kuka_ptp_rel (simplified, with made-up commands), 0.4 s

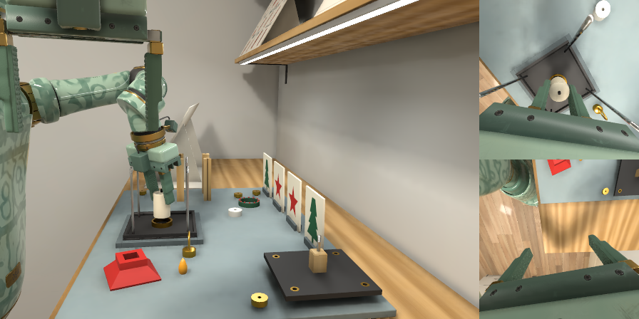R joints 137 65 -88 117 -118 149 -102, 362 -301 293, -1 1 -100, 98 18 -1, 110. L joints 113 31 -100 125 -128 112 -79, 412 128 91, 17 17 -97, 71 -71 0, 34. Torso joints 276. Base. Camera 447 -678 322, 16 97 -18, 99 -16 2

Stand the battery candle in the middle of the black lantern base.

L: PTP_REL {A1 -1.07, A2 0.37, A3 -0.41, A4 0.44, A5 -0.83, A6 -1.08, A7 0.42}
L: GRIP(24.6)
